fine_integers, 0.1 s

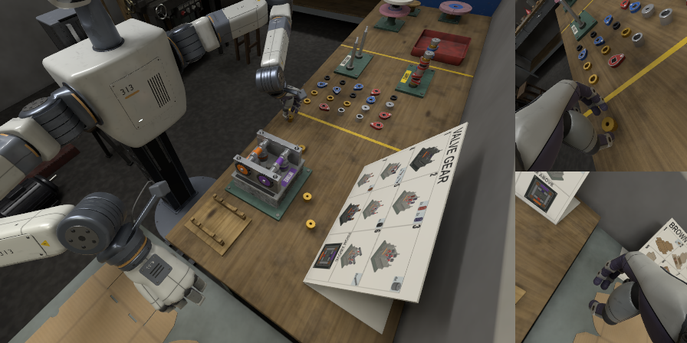R 563 -285 136, 0 0 -100, 100 5 0, 24, tips 15 27 124, 23 66 126, 7 67 125, -9 40 66, -21 39 59. L 396 360 38, 0 0 -100, 0 -100 0, 35, tips 15 -22 125, 24 -72 126, 7 -72 125, -10 -41 66, -21 -39 60. Camera 766 -271 657, -40 44 -80, 80 60 -6
56282,-28477,13602,-21631,-22762,63,2429,1490,2720,12403,2348,6630,12550,652,6667,12510,-946,4008,6587,-2106,3858,5926,39640,35991,3814,-31388,-26,-67,3519,1456,-2197,12453,2389,-7203,12557,663,-7229,12526,-959,-4079,6557,-2094,-3901,5962

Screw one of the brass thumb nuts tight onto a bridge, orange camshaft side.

56288,-28438,13611,-21629,-22764,67,2438,1515,2753,12379,2344,6625,12552,654,6673,12507,-948,4011,6587,-2130,3906,5864,39630,35982,2414,-31391,-26,-74,3530,1470,-2181,12455,2387,-7210,12555,660,-7236,12523,-961,-4078,6562,-2113,-3901,5934
